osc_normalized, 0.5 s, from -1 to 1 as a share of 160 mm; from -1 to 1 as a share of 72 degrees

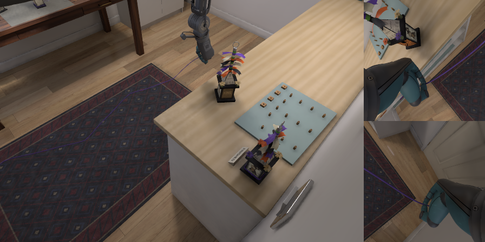R -20 -524 895, -51 -37 -78, 79 16 -59, 0, tips 18 38 106, 19 50 107, 7 45 63, -11 43 55. L -33 581 891, -51 31 -80, -85 -3 53, 0, tips 17 -39 105, 20 -49 107, 7 -45 63, -10 -43 56. Base. Camera 601 -175 1612, -44 44 -79, 69 72 1

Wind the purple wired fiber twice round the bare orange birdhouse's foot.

[0.003, -0.194, 0.005, 0.000, 0.000, 0.000, 1.00, 0.000, 0.000, 0.000, 0.000, 0.000, 0.000, 0.000, 0.000, 0.000, 0.000, 0.000, 0.000, 0.000, 0.000, 0.000, 0.000, 0.000, 0.000, 1.00, 0.000, 0.000, 0.000, 0.000, 0.000, 0.000, 0.000, 0.000, 0.000, 0.000, 0.000, 0.000, 0.000, 0.000, 0.000]
